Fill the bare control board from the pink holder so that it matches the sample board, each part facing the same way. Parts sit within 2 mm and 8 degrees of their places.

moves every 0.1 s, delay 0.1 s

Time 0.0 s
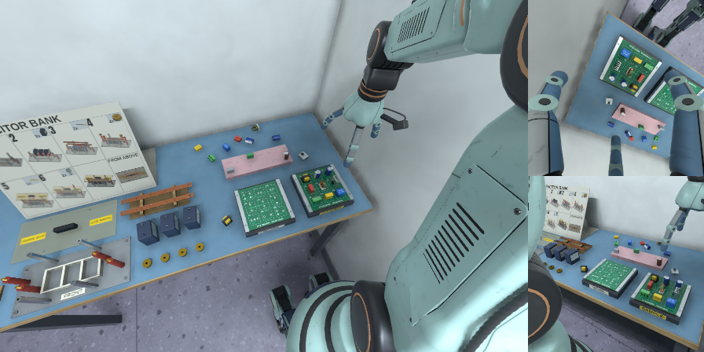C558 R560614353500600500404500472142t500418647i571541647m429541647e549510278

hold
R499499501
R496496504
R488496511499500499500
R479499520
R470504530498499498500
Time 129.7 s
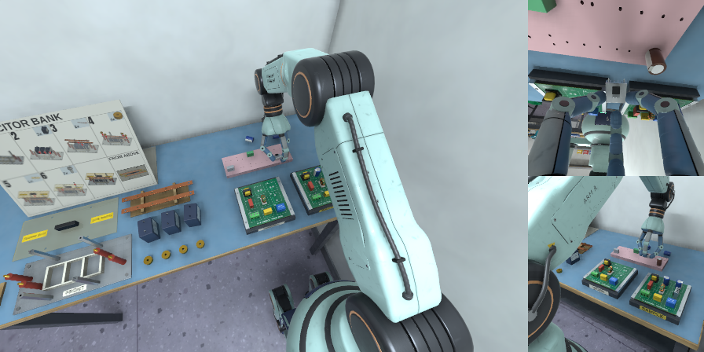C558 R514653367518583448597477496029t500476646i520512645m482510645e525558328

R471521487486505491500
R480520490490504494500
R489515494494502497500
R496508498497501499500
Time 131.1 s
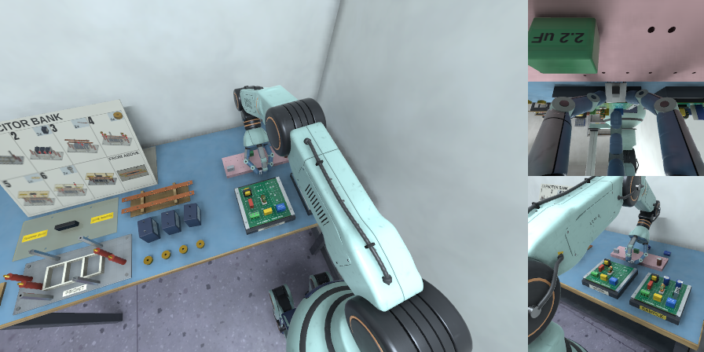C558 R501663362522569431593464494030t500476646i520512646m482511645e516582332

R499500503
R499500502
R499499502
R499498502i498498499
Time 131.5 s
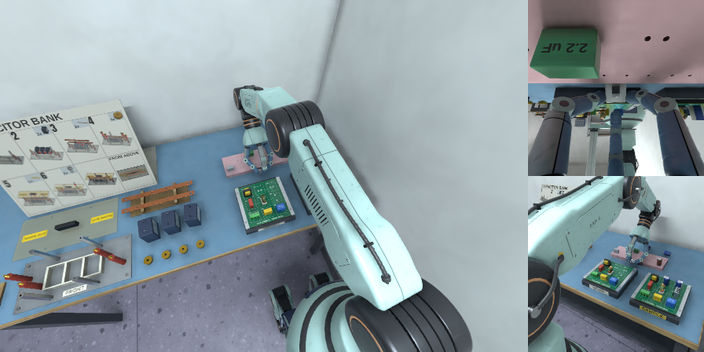C558 R500663363522569431593464494030t500476646i520512646m481511646e516583333

R499497503501500500500
R500497502507500502500
R500497501513500504500
R500497500515500505500
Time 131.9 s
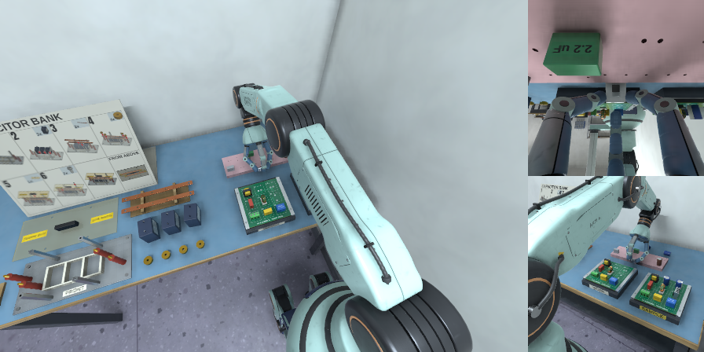C558 R500662364521572434593465492030t500476646i520512646m481511646e516580332

R500497500516500505500
R500498500516500505500
R499498500516500505500
R499498500516500505500
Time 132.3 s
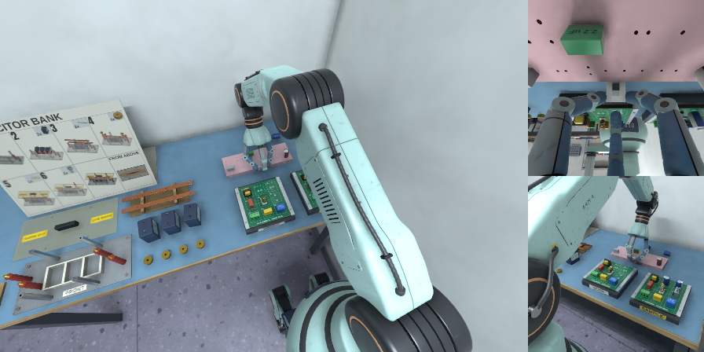C558 R500661364516586452596474485030t500476646i520512646m481511646e518561326

R500498501515500505500
R500499501516500505500
R500500501516500505500
R500500501516500505500
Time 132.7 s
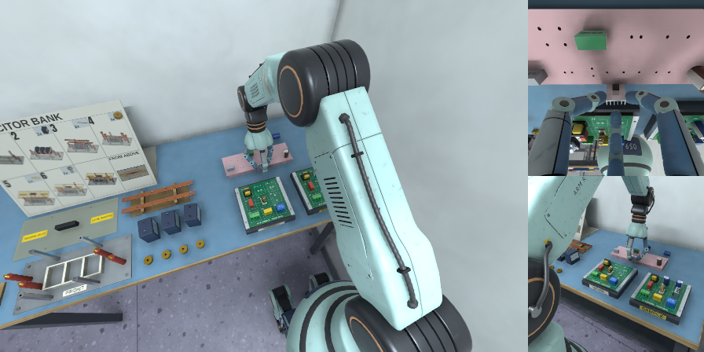C558 R500661365509596473597485481030t500476646i520512646m481511646e520547319

R500501501514500505500
R500500499509500503500
R501498498
R501497498
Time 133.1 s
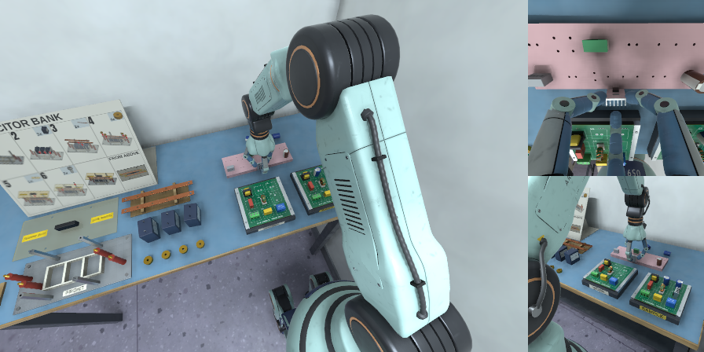C558 R499662366503600492598495479030t500476646i520512646m481511646e523539314

R500496499
R500492499
R500490499
R500491499
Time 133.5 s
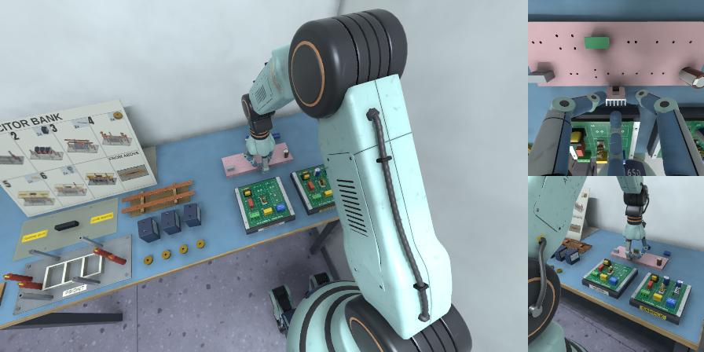C558 R499660365503600493598495479030t500476646i520512646m481511646e523537312

R500494500
hold
hold
R500500500
